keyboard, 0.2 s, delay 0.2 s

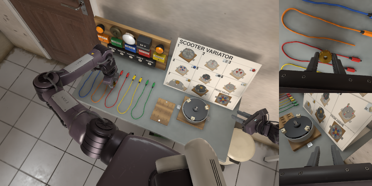R 477 976 316, -43 66 62, 82 0 58, 29. L -170 1045 535, 0 100 0, 25 0 97, 33. Base. Camera 1093, -1 91 41, 100 1 0

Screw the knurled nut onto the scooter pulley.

L> d41 r11 s15 q4 x8
